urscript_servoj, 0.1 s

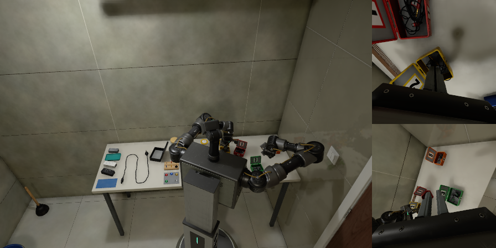R joints 109 44 -106 139 -70 -40 34, 532 -230 1069, 72 16 -67, -32 -79 -52, 13. L joints 94 1 -127 65 -58 9 -129, 639 116 856, 15 8 -99, -95 28 -12, 2. Torso joints 755. Base. Camera -840 -342 2318, 68 39 -61, 47 -88 -4
servoj([1.9092, 0.7714, -1.8541, 2.4215, -1.2141, -0.6958, 0.5858]) # right
rq_move(225) # right
servoj([1.6337, 0.0217, -2.2175, 1.1337, -1.0147, 0.1484, -2.2434]) # left
rq_move(250) # left
set_torso([0.755])
set_base([0.000, 0.000, 0.0000])

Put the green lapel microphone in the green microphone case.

servoj([1.6355, 0.0158, -2.2381, 1.1296, -0.9928, 0.1592, -2.3148]) # left
rq_move(247) # left
set_base([0.000, 0.000, 0.0001])
